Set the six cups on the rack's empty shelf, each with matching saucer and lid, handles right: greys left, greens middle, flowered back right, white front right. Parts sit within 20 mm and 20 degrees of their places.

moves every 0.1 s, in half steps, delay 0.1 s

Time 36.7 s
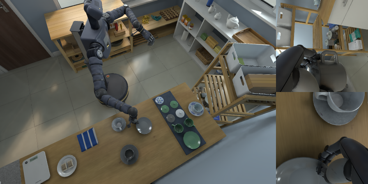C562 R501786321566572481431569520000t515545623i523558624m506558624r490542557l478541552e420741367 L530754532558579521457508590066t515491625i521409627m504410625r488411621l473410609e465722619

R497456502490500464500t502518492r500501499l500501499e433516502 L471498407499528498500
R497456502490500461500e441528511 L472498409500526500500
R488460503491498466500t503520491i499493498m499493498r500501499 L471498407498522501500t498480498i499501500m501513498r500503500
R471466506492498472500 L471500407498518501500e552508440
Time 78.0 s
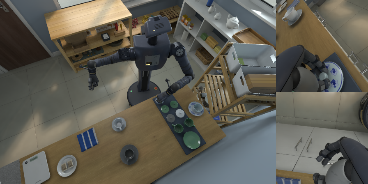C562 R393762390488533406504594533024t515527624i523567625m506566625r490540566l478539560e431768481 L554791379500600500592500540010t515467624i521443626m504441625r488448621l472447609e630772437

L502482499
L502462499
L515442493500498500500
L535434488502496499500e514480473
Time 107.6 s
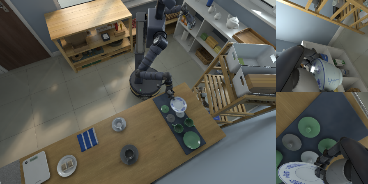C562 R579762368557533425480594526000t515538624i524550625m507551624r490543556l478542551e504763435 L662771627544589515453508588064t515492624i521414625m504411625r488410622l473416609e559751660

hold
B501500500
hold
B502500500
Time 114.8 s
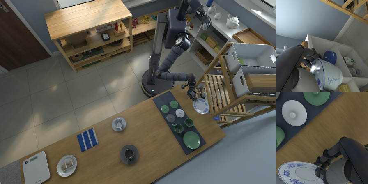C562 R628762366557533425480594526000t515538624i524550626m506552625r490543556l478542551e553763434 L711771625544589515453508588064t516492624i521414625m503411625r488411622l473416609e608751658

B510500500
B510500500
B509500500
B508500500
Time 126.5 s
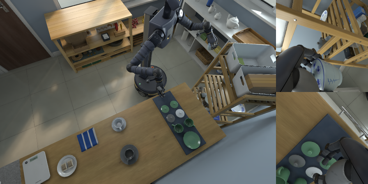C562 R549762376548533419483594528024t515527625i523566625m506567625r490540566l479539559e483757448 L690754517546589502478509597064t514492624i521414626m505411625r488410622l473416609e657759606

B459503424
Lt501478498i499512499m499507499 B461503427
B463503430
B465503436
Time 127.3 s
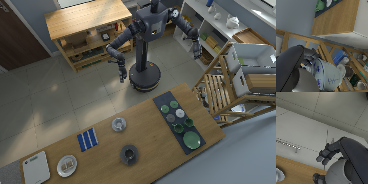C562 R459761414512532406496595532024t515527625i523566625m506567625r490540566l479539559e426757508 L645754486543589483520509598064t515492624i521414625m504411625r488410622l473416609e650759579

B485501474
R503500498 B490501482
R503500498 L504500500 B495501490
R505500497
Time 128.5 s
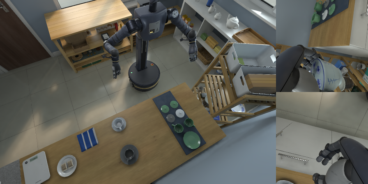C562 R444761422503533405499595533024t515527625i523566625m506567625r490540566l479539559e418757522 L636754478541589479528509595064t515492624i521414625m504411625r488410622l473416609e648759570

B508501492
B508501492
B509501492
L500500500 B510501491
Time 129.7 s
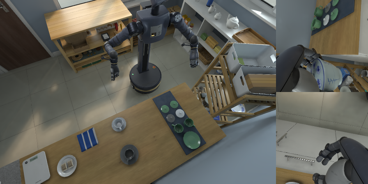C562 R440761417497533406501595533024t515527625i523566625m506567625r490540566l479539559e420757518 L635754460540589477534509593064t515492624i521414625m504411625r488410622l473416609e653759552

B510501489
B509501490
L500498500 B508501490
B508501491
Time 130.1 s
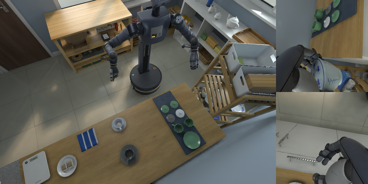C562 R438761415494533406502595533024t515527625i523566625m506567625r490540566l479539559e421757517 L634754453539589476537509592064t515492624i521414625m504411625r488410622l473416609e655759543

B507501492
B506501493
B505501494
B505501496
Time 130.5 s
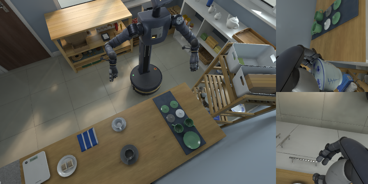C562 R437761414492533406503595533024t515527625i523566625m506567625r490540566l479539559e421757517 L633754449539589475538509592064t515492624i521414625m504411625r488410622l473416609e655759539

B504501497
hold
B501501499
hold
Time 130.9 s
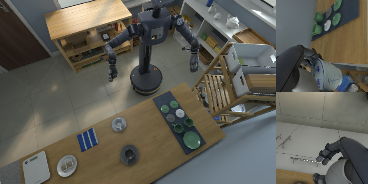C562 R436761414491533406503595533024t515527625i523566625m506567625r490540566l479539559e421757516 L633754447539589475540509591064t515492624i521414625m504411625r488410622l473416609e656759536

hold
B501501501
B503501500
B504501498
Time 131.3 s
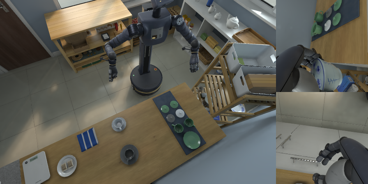C562 R436761414492533406503595532024t515527625i523566625m506567625r490540566l479539559e421757516 L633754447539589475539509591064t515492624i521414625m504411625r488410622l473416609e656759536

B505501495
B505500493
B506500492
B507500493
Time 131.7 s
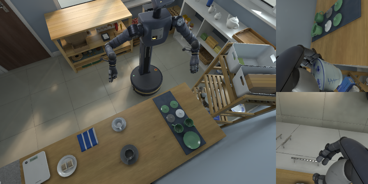C562 R435761412490533406503595532024t515527625i523566625m506567625r490540566l479539559e422757515 L632754443538589474541509591064t515492624i521414625m504411625r488410622l473416609e656759532

B508500493
B508500492
B509500492
B510500491
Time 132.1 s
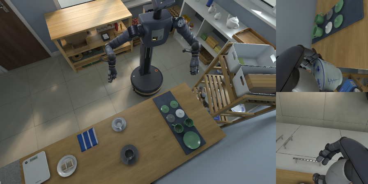C562 R434761411489533406504595532024t515527625i523566625m506567625r490540566l479539559e422757514 L632754438538589474542509590064t515492624i521414625m504411625r488410622l473416609e657759528

B510500490
B510500489
B510500490
B510500490
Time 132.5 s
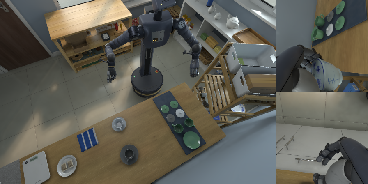C562 R432761409487533406505595532024t515527625i523566625m506567625r490540566l479539559e423757512 L630754432537589473544509589064t515492624i521414625m504411625r488410622l473416609e658759521

B511500490
Lm501507499r500504500 B511500490
B510500489
B510500490
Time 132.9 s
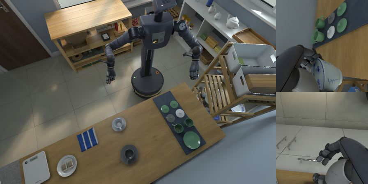C562 R430761407484533407505595532024t515527625i523566625m506567625r490540566l479539559e424757511 L629754425536589472546509588064t515492624i521414625m504411625r488410622l473416609e659759513

B510500491
B509500491
B508500491
B508500493
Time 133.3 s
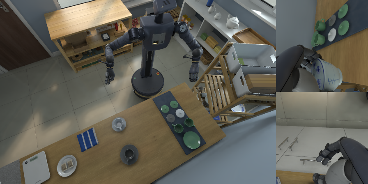C562 R428761406482533407506595532024t515527625i523566625m506567625r490540566l479539559e424757510 L627754419536589471549509587064t515492624i521414625m504411625r487411622l473416609e659759506

B508500494
B507500495
B505500495
B504500496
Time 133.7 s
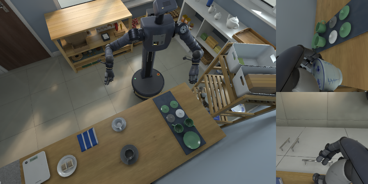C562 R426761405480533408507595532024t515527625i523566625m506567625r490540566l479539559e424757509 L626754413535589470550509586064t515492624i521414625m504411625r487411622l473416609e659759500

B504500498
B503500499
B502500499
hold
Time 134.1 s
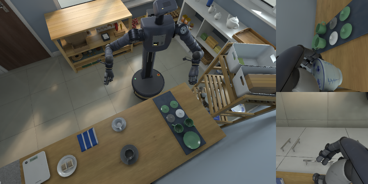C562 R425761405479533408507595532024t515527625i523566625m506567625r490540566l479539559e424757508 L625754412535589470551509585064t515492624i521414625m504411625r487411622l473416609e659759497

hold
B501500501
B503500500
B504500498
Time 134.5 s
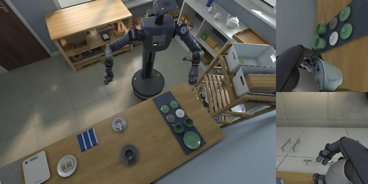C562 R425761405479533408507595532024t515527625i523566625m506567625r490540566l479539559e425757508 L625754412535589470551509585064t515492624i521414625m504411625r487411622l473416609e660759497

B504500496
B505500495
B506500494
B507500493
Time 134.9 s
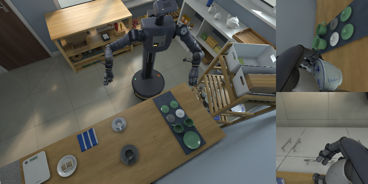C562 R425761404478533408508595532024t515527625i523566625m506567625r490540566l479539559e425757507 L624754408535589469552509585064t515492624i521414625m504411625r487411622l473416609e660759493

B507500493
B508500493
B509500493
B510500492
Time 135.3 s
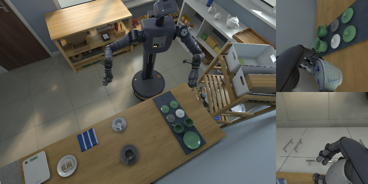C562 R423761403477533408508595532024t515527625i523566625m506567625r490540566l479539559e425757506 L623754404534589469554509584064t515492624i521414625m504411625r487411622l473416609e660759489

B510500491
B510500491
B510500491
B510500492
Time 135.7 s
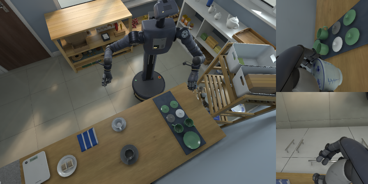C562 R421761401474533409509595531024t515527625i523566625m506567625r490540566l479539559e426757505 L621754397533589468556509583064t515492624i521414625m504411625r487411622l473416609e660759482

B510500492
B511500492
B511500492
B510500492
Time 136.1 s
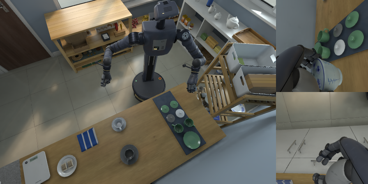C562 R419761399472533410510595531024t515527625i523566625m506567625r490540566l479539559e426757503 L618754390532589467558509581064t515492624i521414625m504411625r487411622l473416609e659759472

B509500492
B509500493
Lr502504500 B509500493
B508500494
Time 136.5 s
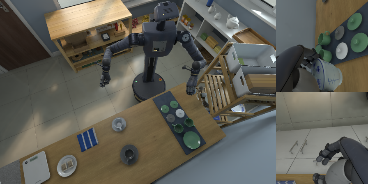C562 R416761399470533410510595531024t515527625i523566625m506567625r490540566l479539559e426757501 L616754384532589466560509580064t515492624i521414625m504411625r488411622l473416609e659759466

B507500494
B506500495
B506500496
B505500497
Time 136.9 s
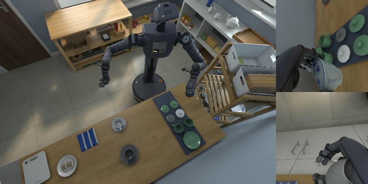C562 R415761398468533411511595531024t515527625i523566625m506567625r490540566l479539559e426757501 L614754381531589466561509579064t515492624i521414625m504411625r488410622l473416609e658759462

B504500498
B503500499
B502500499
hold
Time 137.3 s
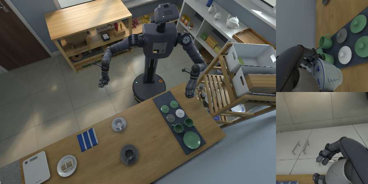C562 R414761397468533411511595531024t515527625i523566625m506567625r490540566l479539559e427757500 L613754378531589466562509578064t515492624i521414625m504411625r488410622l473416609e658759459

B508500494
B523500483
B538499469
R498506489 L498506485 B546498460
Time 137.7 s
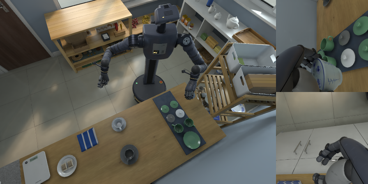C562 R412761396465532412512595530024t515527625i523566625m506567625r490540566l479539559e427757497 L610753372530588464564510576064t515492624i521414625m504411625r488410622l473416609e658759453

B545498461
B537499470
L500494512 B522499482
R504494507
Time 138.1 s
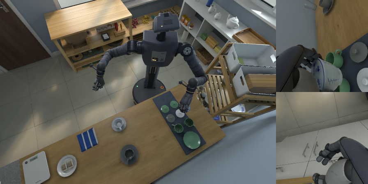C562 R402762390456533416515594529024t515527625i523566625m506567625r490540566l479539559e428757491 L596754345526589462571508570064t515492624i521414625m504411625r488410622l473416609e652759422

R504496507
hold
hold
hold
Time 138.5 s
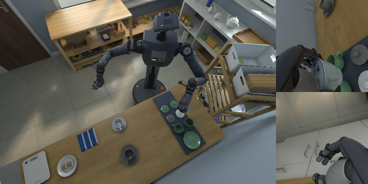C562 R401761392456532416515595529024t515527625i523566625m506567625r490540566l479539559e428757491 L596754346526589462572509569064t515492624i521414625m504411625r488410622l473416609e651759419

hold
hold
hold
L501498502
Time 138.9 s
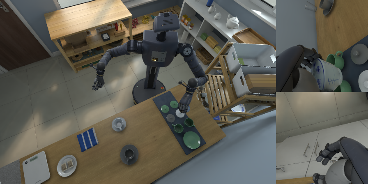C562 R402761391456533416515595529024t515527625i523566625m506567625r490540566l479539559e428757491 L596754345526589462572509569064t515492624i521414625m504411625r488410622l473416609e652759419

hold
L507502500500496500500
L523508502498490501500
L545514505496480500500
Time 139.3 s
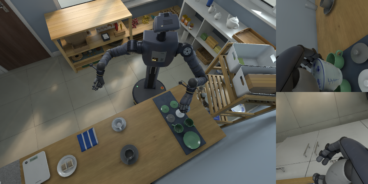C562 R402762391456533416515595529024t515527625i523566625m506567625r490540566l479539559e428757491 L597754345527589462570509571064t515492624i521414625m504411625r488410622l473416609e652759419

L567522506494470501500
L579526505493466500500
L583526509493464500500
L584526514494464501500
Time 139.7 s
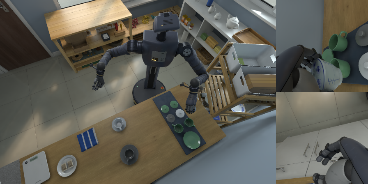C562 R402761391456533416515595529024t515527625i523566625m506567625r490540566l479539559e428757491 L613760347534587465552513584064t515492624i521414625m504411625r488410622l473416609e657760430

L583526517494464501500
L583526519493464500500
L582528522493464500500
L582528527493464500500e500514561
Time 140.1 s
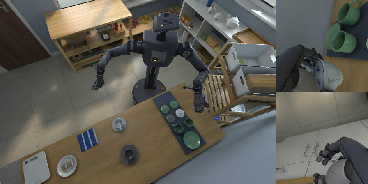C562 R402761391456533416515595529024t515527625i523566625m506567625r490540566l479539559e428757491 L632766351542586471527518595064t515492624i521414625m504411625r488410622l473416609e662761443

L583528528493464500500
L583528531494464501500
L580528535494464501500
L580528538494464499500
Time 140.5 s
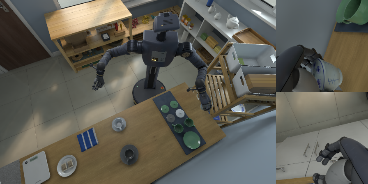C562 R402761391456533416515595529024t515527625i523566625m506567625r490540566l479539559e428757491 L651772358548585479500524597064t515492624i521414625m504411625r488410622l473416609e662764457

L579530540494464499500
L577530541493464500500
L575530545494464501500
L567526543496466500500
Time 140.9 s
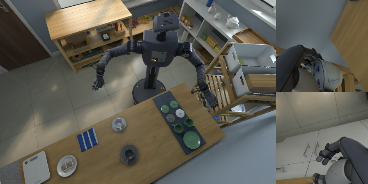C562 R402761391456533416515595529024t515527625i523566625m506567625r490540566l479539559e428757491 L671780369552585490470529591064t515492624i521414625m504411625r488410622l473416609e656768471

L550520535496474500500e485508526
L533514522497484499500
hold
L501500502
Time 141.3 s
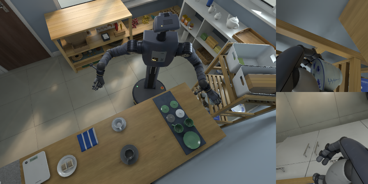C562 R402761391456533416515595529024t515527625i523566625m506567625r490540566l479539559e428757491 L679783374553585495458531585064t515492624i521414625m504411625r488410622l473416609e654769475

hold
hold
hold
Le486512497
Le461534491
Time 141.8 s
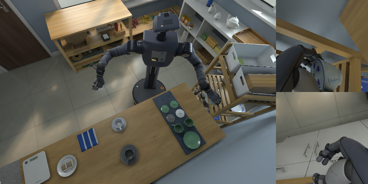C562 R402761391456533416515595529024t515527625i523566625m506567625r490540566l479539559e428757491 L679783374553585495459531586064t515492624i521414625m504411625r488410622l473416609e654769475

Le442546486
Lt501477498m499506499r500504500e433546483
L500498500e430544478
Le428540474
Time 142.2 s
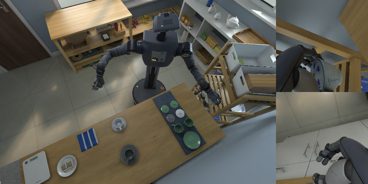C562 R402761391456533416515595529024t515527625i523566625m506567625r490540566l479539559e428757491 L678783374553585495458531586064t516492624i521414625m504411625r488411622l473416609e643778472

Le428534472
Le449522478
hold
hold
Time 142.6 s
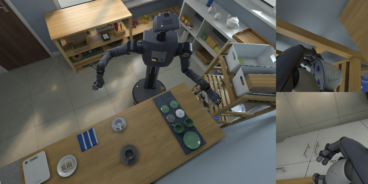C562 R402762391456533416515595529024t515527625i523566625m506567625r490540566l479539559e428757491 L678783374553585495459531586064t516492624i521414625m503411625r488411622l473416609e629785467

hold
hold
L503500501t499478497m501507499
L521504499
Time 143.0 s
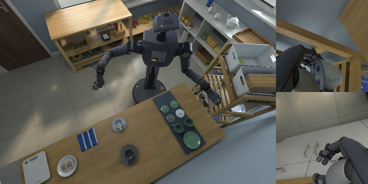C562 R402761391456533416515595529024t515527625i523566625m506567625r490540566l479539559e428757491 L679783374553585495459531586064t516492624i521414625m503411625r488411622l473416609e628785467

L543510497500498500500
L570518495
L588524495
L596524495
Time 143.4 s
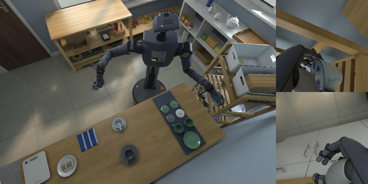C562 R402762391456533416515595529024t515527625i523566625m506567625r490540566l479539559e428757491 L690786373553585496458531585064t516492624i521414625m504411625r488411622l473416609e632784466

L596522495
L593518494
L590512494
L587504496t498478498
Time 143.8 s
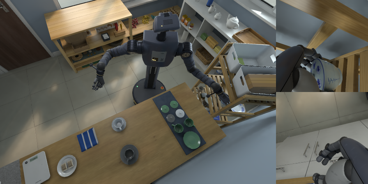C562 R402761391456533416515595529024t515527625i523566625m506567625r490540566l479539559e428757491 L712791372553585496458530585064t516492624i521414625m504411625r488411622l473416609e642779464

L584498495
L582498496
L581498497
L580498495
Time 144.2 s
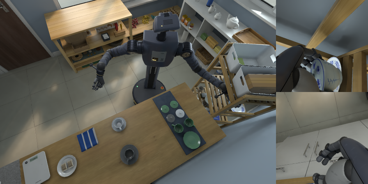C562 R402761391456533416515595529024t515527625i523566625m506567625r490540566l479539559e428757491 L730792371553585496458530585064t515492624i521414625m504411625r488411622l473416609e652773461

L578498494
L563498496
L544496499
L522498501
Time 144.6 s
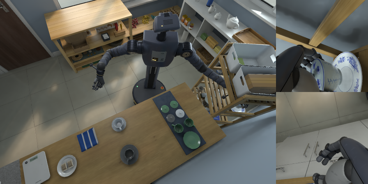C562 R402761391456533416515595529024t515527625i523566625m506567625r490540566l479539559e428757491 L746792370553585496458530585064t515492624i521415625m504411625r488411622l473416609e661764455

L504498500
hold
hold
hold
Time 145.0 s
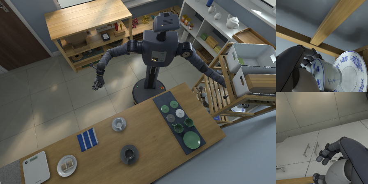C562 R402761391456533416515595529024t515527625i523566625m506567625r490540566l479539559e428757491 L748791370553585496458531585064t515492624i521415625m504411625r488411622l473416609e663763454

Lt501477498i499511499r501504500
L501504497504500502500
L503512493510500505500
L504518488515500509500
L503526486519500512500
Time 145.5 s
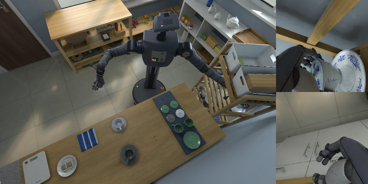C562 R402761391456533416515595529024t515527625i523566625m506567625r490540566l479539559e428757491 L748794369549587502457523587064t516492624i521414625m504411625r488411622l473416609e664760451

L503524489517500508500
L501518494509500504500
L500508500
hold
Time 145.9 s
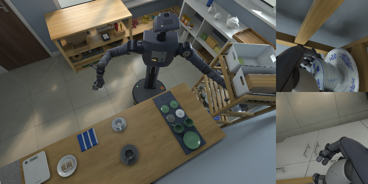C562 R402761391456533416515595529024t515527625i523566625m506567625r490540566l479539559e428757491 L749799367546588509456514589064t516492624i521414625m504411625r488411622l473416609e666758446

L498500501
hold
hold
hold
